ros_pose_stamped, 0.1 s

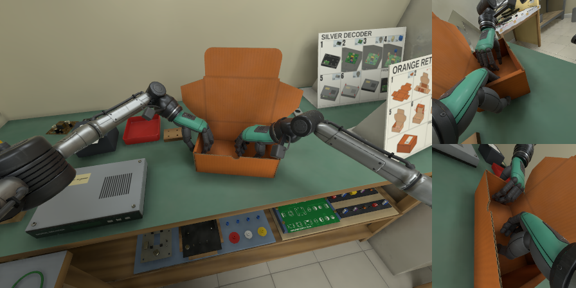R 566 -32 21, 8 11 -99, 49 86 14, 27, tips 15 26 124, 21 69 125, 4 68 125, -12 69 121, -28 71 109. L 563 117 29, -25 -17 -95, -6 99 -16, 6, tips 17 -35 123, 20 -55 124, 4 -57 124, -13 -59 120, -28 -59 109. Base. Head 7 34. Camera 151 10 455, 72 10 -68, 12 -99 -2
right_pose: {position: {x: 0.5661, y: -0.0325, z: 0.0207}, orientation: {x: 0.258, y: 0.964, z: 0.065, w: 0.022}}
right_gripper: {position: 0.0275}
right_thumb: {thumb_x: 0.0149, thumb_y: 0.0260, thumb_z: 0.1242}
right_index: {index_x: 0.0209, index_y: 0.0687, index_z: 0.1253}
right_middle: {middle_x: 0.0041, middle_y: 0.0681, middle_z: 0.1251}
right_ring: {ring_x: -0.0123, ring_y: 0.0689, ring_z: 0.1211}
right_little: {little_x: -0.0280, little_y: 0.0714, little_z: 0.1091}
left_pose: {position: {x: 0.5626, y: 0.1174, z: 0.0286}, orientation: {x: 0.019, y: -0.988, z: 0.084, w: 0.128}}
left_gripper: {position: 0.0061}
left_thumb: {thumb_x: 0.0167, thumb_y: -0.0347, thumb_z: 0.1230}
left_index: {index_x: 0.0204, index_y: -0.0546, index_z: 0.1240}
left_middle: {middle_x: 0.0041, middle_y: -0.0570, middle_z: 0.1244}
left_ring: {ring_x: -0.0126, ring_y: -0.0592, ring_z: 0.1202}
left_little: {little_x: -0.0276, little_y: -0.0591, little_z: 0.1092}
base: {forward: 0.0000, left: 0.0000, turn_left: 0.000}
head: {pan: 0.120, tilt: 0.602}

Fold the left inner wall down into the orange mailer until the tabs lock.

right_pose: {position: {x: 0.5664, y: -0.0324, z: 0.0133}, orientation: {x: 0.257, y: 0.964, z: 0.065, w: 0.018}}
right_gripper: {position: 0.0314}
right_thumb: {thumb_x: 0.0167, thumb_y: 0.0223, thumb_z: 0.1251}
right_index: {index_x: 0.0212, index_y: 0.0692, index_z: 0.1253}
right_middle: {middle_x: 0.0041, middle_y: 0.0676, middle_z: 0.1251}
right_ring: {ring_x: -0.0123, ring_y: 0.0682, ring_z: 0.1211}
right_little: {little_x: -0.0279, little_y: 0.0714, little_z: 0.1090}
left_pose: {position: {x: 0.5625, y: 0.1171, z: 0.0084}, orientation: {x: 0.028, y: -0.986, z: 0.090, w: 0.136}}
left_gripper: {position: 0.0000}
left_thumb: {thumb_x: 0.0166, thumb_y: -0.0463, thumb_z: 0.1187}
left_index: {index_x: 0.0203, index_y: -0.0498, index_z: 0.1218}
left_middle: {middle_x: 0.0041, middle_y: -0.0562, middle_z: 0.1234}
left_ring: {ring_x: -0.0126, ring_y: -0.0601, ring_z: 0.1211}
left_little: {little_x: -0.0275, little_y: -0.0578, little_z: 0.1082}
base: {forward: 0.0000, left: 0.0001, turn_left: 0.000}
head: {pan: 0.118, tilt: 0.601}
